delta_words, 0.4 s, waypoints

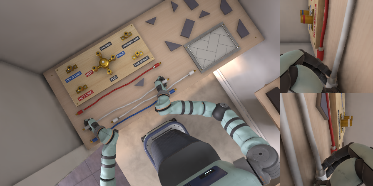R 134 1133 167, 46 79 41, -59 -7 80, 17, tips 13 24 104, 18 56 106, 3 52 105. L -286 1133 -82, -56 79 -25, 49 8 -87, 19, tips 13 -23 105, 17 -58 106, 4 -51 106. Base. Camera 1147, 0 100 9, 100 0 0

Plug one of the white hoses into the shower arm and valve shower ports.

R down 1 tipnear 1 close 2t500499500i500490500m500501500 L right 2 down 1 away 1 tipright 1 close 4t500501500i500511499m500500500 B500500500
